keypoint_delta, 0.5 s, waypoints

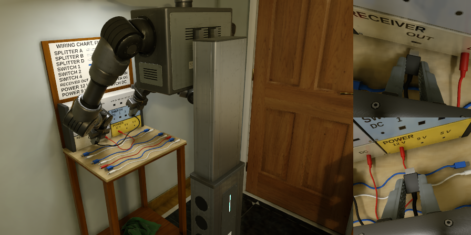R -266 490 1408, -41 82 40, 70 0 72, 20. L -468 615 1319, -42 82 40, 70 1 72, 20. Base. Camera 656, -1 35 94, 100 3 0

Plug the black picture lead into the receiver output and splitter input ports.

R500500500514500514486500486 L493500506487499486515499515 B500500500
